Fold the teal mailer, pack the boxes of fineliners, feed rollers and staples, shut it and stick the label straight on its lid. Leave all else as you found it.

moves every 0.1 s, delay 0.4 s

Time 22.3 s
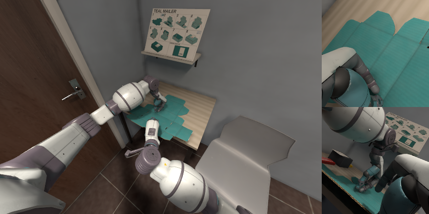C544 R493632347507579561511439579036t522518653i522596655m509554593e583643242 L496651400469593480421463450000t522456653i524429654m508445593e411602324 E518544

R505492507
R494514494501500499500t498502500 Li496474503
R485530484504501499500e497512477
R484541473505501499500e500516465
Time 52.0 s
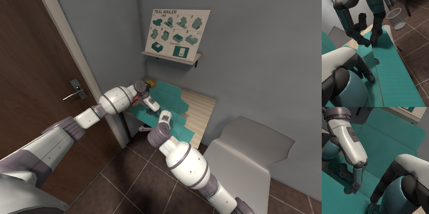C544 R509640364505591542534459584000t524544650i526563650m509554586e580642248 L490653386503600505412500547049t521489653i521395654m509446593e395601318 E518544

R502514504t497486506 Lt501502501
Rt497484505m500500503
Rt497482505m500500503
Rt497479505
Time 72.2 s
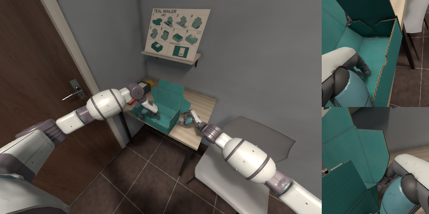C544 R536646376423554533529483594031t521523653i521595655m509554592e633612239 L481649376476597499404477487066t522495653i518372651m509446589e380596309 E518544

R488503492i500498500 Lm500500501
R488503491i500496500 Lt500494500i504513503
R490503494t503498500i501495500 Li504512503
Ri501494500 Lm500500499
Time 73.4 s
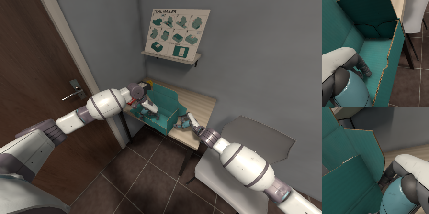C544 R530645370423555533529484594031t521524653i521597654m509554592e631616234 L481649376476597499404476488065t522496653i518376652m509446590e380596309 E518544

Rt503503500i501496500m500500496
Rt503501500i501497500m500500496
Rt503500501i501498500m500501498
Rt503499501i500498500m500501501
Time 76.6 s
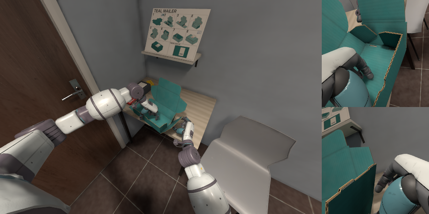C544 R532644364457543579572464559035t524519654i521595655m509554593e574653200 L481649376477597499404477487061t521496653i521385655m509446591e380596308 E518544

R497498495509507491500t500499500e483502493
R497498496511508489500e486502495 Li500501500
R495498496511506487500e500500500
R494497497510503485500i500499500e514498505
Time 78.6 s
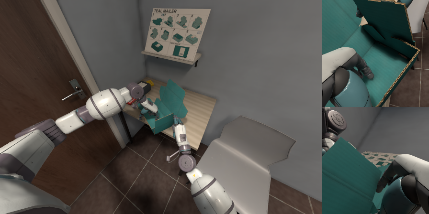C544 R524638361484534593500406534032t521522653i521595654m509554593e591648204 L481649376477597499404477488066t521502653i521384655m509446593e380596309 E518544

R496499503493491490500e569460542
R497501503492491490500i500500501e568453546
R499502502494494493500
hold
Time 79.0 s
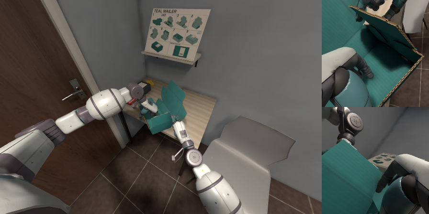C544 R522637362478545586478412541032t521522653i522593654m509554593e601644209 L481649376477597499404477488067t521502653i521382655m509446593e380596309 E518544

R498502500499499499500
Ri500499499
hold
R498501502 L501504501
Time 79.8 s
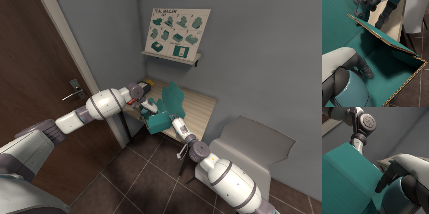C544 R521637363475555580464418545032t521522653i521594655m509554593e619632221 L481649376477597499404477488068t521502653i521382655m509446593e380596309 E518544

R500500507500496499500i500503500 L500505500499498502500
R502500509500493500500 L500505499500497502500
R504501511499491500500i499504500 L501505498500496502500
R505501513499490500500t500501500i499504501 L500505498500495502500
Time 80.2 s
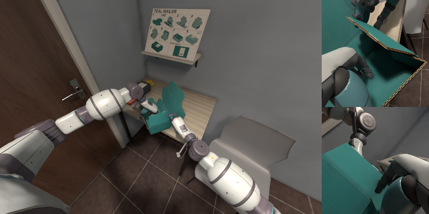C544 R521637364475555580464418545031t521522653i522592654m509554593e618631223 L481649376477597499403477488068t521502653i521382655m509446593e380596309 E518544

R505500515500489500500i499504501 L500505497499494502500i502496499
R504500515500488500500i500503501 L500505496499494502500i503498500
R504500516500487500500t500502500i500502500 L501505496499494501500
R504501516500487500500 L501505496499495501500
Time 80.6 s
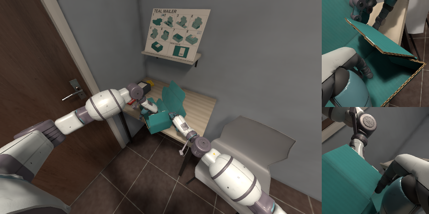C544 R521637367469555577460418542032t521521653i522592654m509554593e620629226 L481649376478597498404478484068t521502653i520382654m509446593e379596308 E518544

R503501516500488500500t499503500i500501500 L500505496499495502500i503501501
R502500516500488500500 L500504496499495502500i503501501
R502500516499489500500t498504500i500499500 L500505496499495502500i504502501
R502501515499490500500t498505500 L500505497499496502500
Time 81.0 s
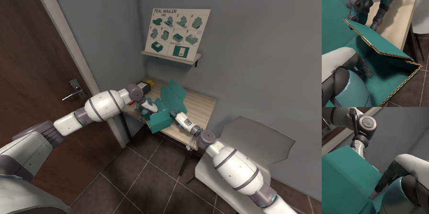C544 R523637372457555571453419534035t522520653i521596655m509554593e621627231 L482649375478597496406478475069t521502653i520379653m509446593e379597307 E518544

R501501512500492500500 L500505497498497502500i503503501
R500501509500493500500i501499499 L499505497498497502500
R499500507500495500500t498504499 L499505497i502503501
Ri501499499e495501506
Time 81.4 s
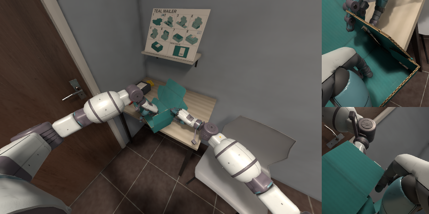C544 R523637377445555563448418526035t523520654i521596655m509554593e619625238 L482649374479598495408478467069t521502653i521379654m509446593e378597306 E518544

R499501503t498503499i500499500 Li501503501
hold
Ri499500501
Rt498501500 Li501501500
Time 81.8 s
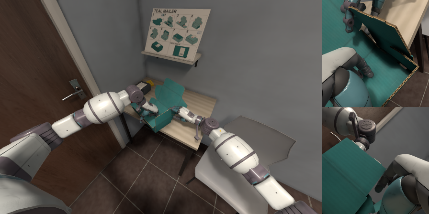C544 R524637380439555557446418521032t522522654i522594654m509554593e618623244 L482649373479598493410478463068t521502653i522381655m509446593e377598305 E518544

hold
Rt499500500
Li500501500
R501501500
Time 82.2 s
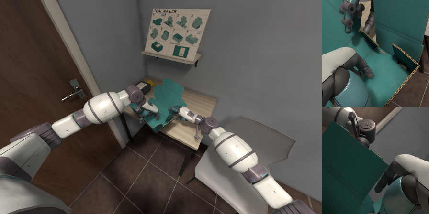C544 R523637380439555557446418521030t521523653i522594654m509554593e617624245 L482649373479598493410478463067t521502653i522383655m509446593e377598305 E518544

R508501490
R518501478t499500500
R525501471497504504500t500499500
R527500471494508508500t501499500
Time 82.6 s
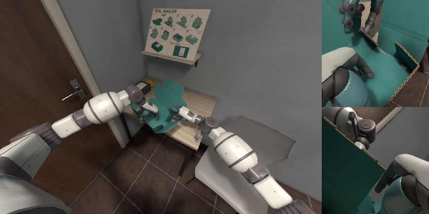C544 R523637380439555557446418521031t521523653i521594655m509554593e617624245 L483649373479598493410478463067t521502653i522383655m509446593e377598305 E518544

R525502474491511511500
R523502478490512512500 Li501500500
R518503482490512513500 L498500500
R514503486490513513500 L498495500
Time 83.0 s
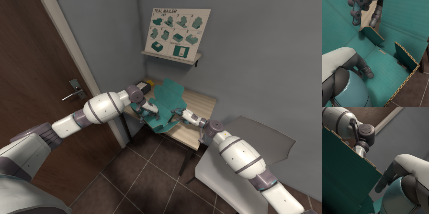C544 R530637373439555557448418523031t520523653i521594655m509554593e622624236 L483649373480598493410478463067t521502653i522383655m509446593e377598305 E518544

R508504489490513512500 L497491502
R503503492491513512500 L495489504499502502500i499500500
R500504494491513512500 L492493505499503502500
R499504495490513513500 L491497507499504502500
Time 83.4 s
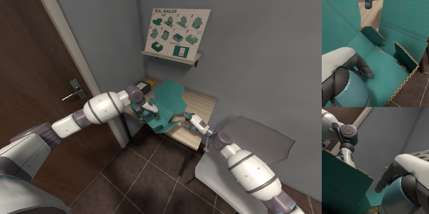C544 R539637363440553560466415542032t521522653i521594655m509554593e626626219 L482649373479598493410478463068t521502653i522382654m509446593e377598305 E518544

R500504496490513512500 L490499508499504502500
R500504496490513512500 L490499509499504502500
R499504495490513512500 L489499508499504502500
R499504494490513512500 L489499508499504502500
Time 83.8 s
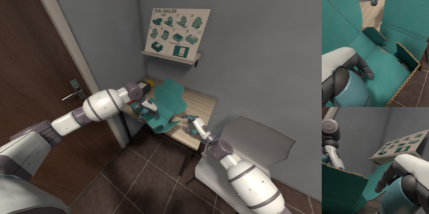C544 R541638360442552563490419557032t521522653i521594655m509554593e622631209 L480646374477597492409475466067t521502653i521382654m509446593e377596307 E518544

R500503495490513512500e481513486 L490499508499504502500
R499504495490513512500e479513489 L490500508499503502500
R497505497490514512500e476515492 L491501508499503502500
R493504499490514512500e470517495 L492501507499503502500
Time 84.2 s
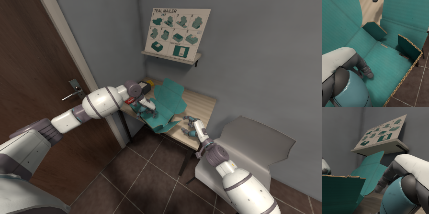C544 R541640358445551566518430569032t521522653i521594655m509554593e615636201 L475645378473596492408472472067t521502653i521382654m509446593e377594308 E518544

R489505502490513512500 L495504505
R486505504490513512500 L497506503500502501500
R484507505490513511500 L499509501
R483506505490513511500 L500508501
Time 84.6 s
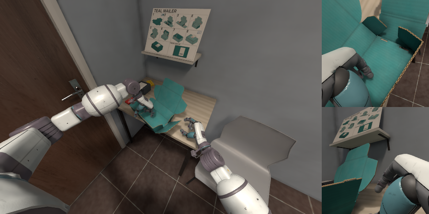C544 R541641356447551568539444573032t521522653i521594655m509554593e609640198 L472645381471595492408470476067t521502653i521382654m509446593e378593309 E518544

R484505505490513512500
R485505505490512512500e454513508 L500503500
R490504504493508507500e470508507 Li500499500
R495502502497504502500e487503504
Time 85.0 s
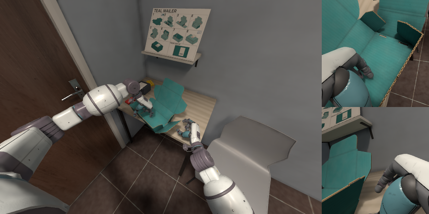C544 R536644357451553569560463571032t521522653i521594655m509554593e593648198 L470647382469595493408468479067t521502653i521382654m509446593e379593310 E518544

hold
L500502500
Li500498500
hold
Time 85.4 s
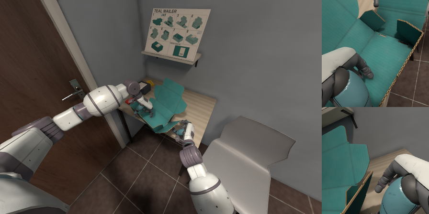C544 R531646359454555570575482563032t521522653i521594655m509554593e576653201 L471648382470595493407469479067t521502653i521383655m509446593e379593310 E518544

Li501498500
R500499501
Li501498500
hold
hold
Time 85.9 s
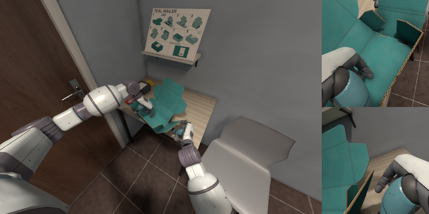C544 R531646359455555570576482563032t521522653i521594655m509554593e576653201 L470648382470595493407469479067t521502653i521383655m509446593e379593310 E518544

L500504500
L500507500i500498499
L500510500
L499512499
L498515499
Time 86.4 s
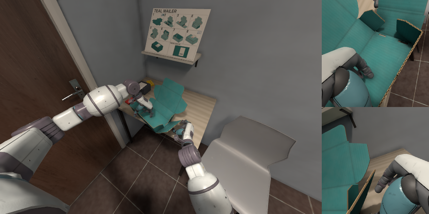C544 R531646359455555570576482563032t521522653i521594655m509554593e576653201 L470648382470595493407469479068t521502653i522382655m509446593e379593310 E518544

R500501501 L498517500
L498518500i500495499
L497519499i500494499
L497519499i500492499
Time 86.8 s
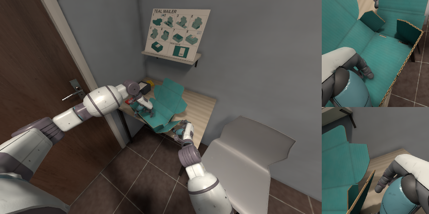C544 R531646359455555570576482563032t521522653i521594655m509554593e575653202 L471649383472596494407471479066t521502653i521384655m509446593e379594310 E518544

Li500491499
L497519500i500490499
Li500489499
hold
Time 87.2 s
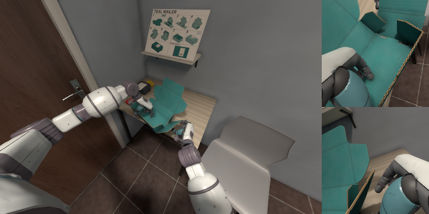C544 R531646360455555570576482563032t521522653i521594655m509554593e575653202 L471649384474597494406474479065t521502653i521386654m509446593e378594309 E518544

R500502509498497502500 Li500488498
R500504520495491505500 L497519501498503507500i500487498
R500504530493485507500 L498519502498506507500i501487498
R502505533494483506500e558476545 L499519503498507508500i501487498
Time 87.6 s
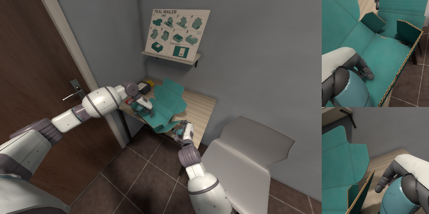C544 R531646360455555570576482563032t521522653i521594655m509554593e576653202 L471649384475597495406475479065t521502653i521386655m509446593e378595309 E518544

R502504530495483504500e557472543 L499519503498506508500i501486497
R500503526497483503500e554468540 L498519502498506508500
R498502522498482503500e552464538 L498520502498506507500i500484496
R496502519499480502500e551460538 L499520502498507507500
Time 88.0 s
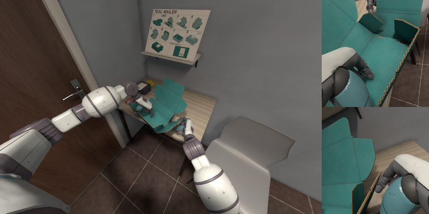C544 R529646368440555558565492575032t521522653i521594655m509554593e591648215 L471649384475597497404475485066t521502653i521386656m509446593e378594309 E518544

R496502514500483502500e540465531 L500519502498507507500i501485496
R493501508501491501500e518483517 L500519502498507508500i501484496
R488500501501498500500 L499519502499507508500
R485500496501503499500t501501501 L499519501499507508500i501484496
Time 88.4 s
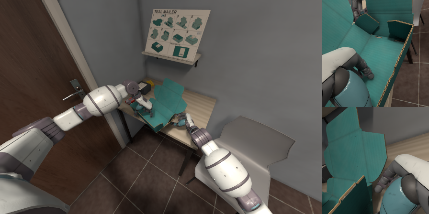C544 R528647375427554543548495588032t521521653i521594655m509554593e606638227 L471649386475597499404475492066t522502653i521384655m509446593e379594311 E518544

R486498494501505498500 L499519501499506507500i501484496
R486500493501506498500 Lt499500500i502484496
R487499493501506499500t502500500
R486500493501506499500i500499499 L501519499
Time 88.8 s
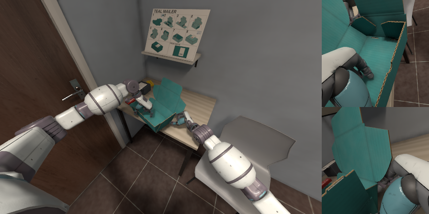C544 R524646376423553535538494592032t520522653i521595655m509554593e615631234 L470649387474597502403474501067t522502653i521384655m509446593e380594312 E518544

R489499495i500498499
R494500498500503500500t503499500 Lt499499500
Ri501494500
Ri501493500
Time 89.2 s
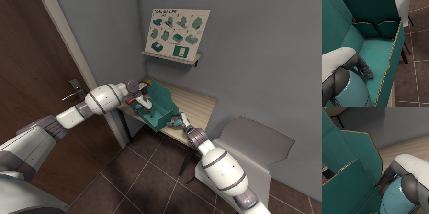C544 R519645372427554542545492589032t520522654i521596655m509554593e605638229 L470649387475597502403475505068t522502653i521382654m509446593e381594312 E518544

R498501502i501492500
R497501503i501491500
R495501505i501490499
R494501505 Lt498499500
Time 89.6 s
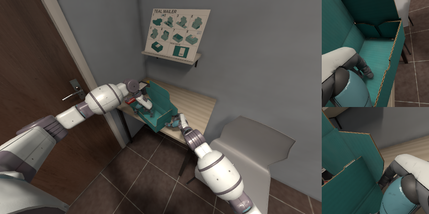C544 R518645371429554544548491587035t521522653i521599655m509554593e599642226 L470649387475597502403475505067t522502653i521383654m509446593e381594312 E518544

Rt503501500i501491499 Li502484496
hold
hold
R495502504i501491499 Lt500500501
